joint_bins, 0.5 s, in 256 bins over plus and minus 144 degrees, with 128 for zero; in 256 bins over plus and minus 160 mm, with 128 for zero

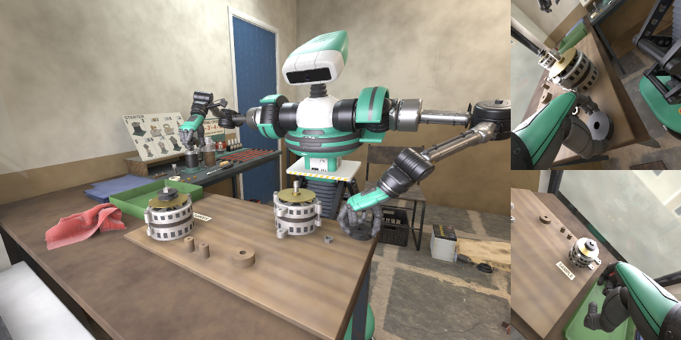R joints 115 103 -86 131 90 -72 18, 402 -345 219, 0 0 -100, 98 22 0, 21, tips 17 22 106, 17 72 108, 6 44 74, -10 40 66, -22 39 60. L joints 55 88 -64 123 110 -52 -57, 367 242 29, 1 0 -100, -18 98 0, 46, tips 15 -14 124, 24 -75 125, 6 -75 125, -10 -40 60, -21 -39 55. Torso joints 224. Base. Camera 1018 360 371, -79 -56 -25, -57 82 -5

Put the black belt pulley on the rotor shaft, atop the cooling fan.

128 128 128 128 128 128 128 56 128 128 128 128 128 128 128 128 128 128 128 128 128 128 128 130 128 131 130 129 125 133 82 128 128 128 128 128 128 128 128 128 128 127 126 127 128 126 128 128 128 128
